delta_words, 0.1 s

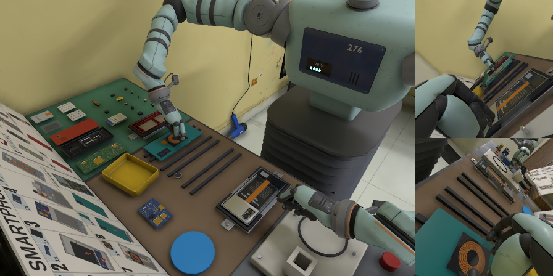R -91 511 616, 0 100 0, 56 0 -83, 30, tips 13 10 92, 13 68 92, 5 37 62. L 170 475 338, -34 88 33, 69 47 -55, 0, tips 18 -37 67, 15 -41 104, 5 -37 62. Base. Camera 537, 0 64 77, 100 -1 0

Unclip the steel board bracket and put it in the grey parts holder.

R right 10 up 17 near 14 cw 4 close 15t501511499i501489500m500500499 L right 0t500500500i500500500m500500500 B500500500
